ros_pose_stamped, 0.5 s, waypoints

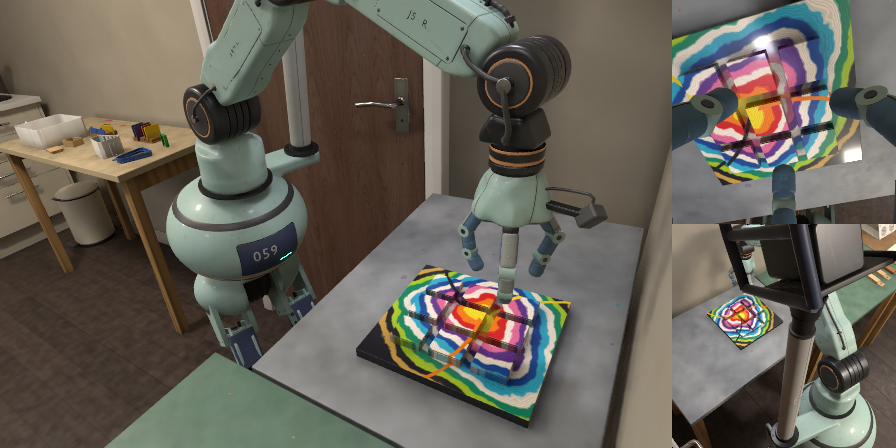R 582 98 166, 0 0 -100, -45 -90 0, 68, tips 0 -42 147, 36 21 146, -36 21 147. Base. Camera 856 -335 525, -74 48 -48, 59 80 -11
pose: {position: {x: 0.5822, y: 0.0978, z: 0.1664}, orientation: {x: 0.973, y: -0.229, z: -0.001, w: 0.002}}
gripper: {position: 0.0677}
thumb: {thumb_x: 0.0000, thumb_y: -0.0418, thumb_z: 0.1466}
index: {index_x: 0.0361, index_y: 0.0207, index_z: 0.1465}
middle: {middle_x: -0.0364, middle_y: 0.0209, middle_z: 0.1468}
base: {forward: 0.0000, left: 0.0000, turn_left: 0.000}

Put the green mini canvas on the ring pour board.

pose: {position: {x: 0.5867, y: 0.0997, z: 0.1660}, orientation: {x: 0.974, y: -0.227, z: 0.006, w: 0.001}}
gripper: {position: 0.0681}
thumb: {thumb_x: 0.0000, thumb_y: -0.0411, thumb_z: 0.1466}
index: {index_x: 0.0369, index_y: 0.0201, index_z: 0.1465}
middle: {middle_x: -0.0368, middle_y: 0.0210, middle_z: 0.1469}
base: {forward: 0.0000, left: -0.0003, turn_left: 0.000}
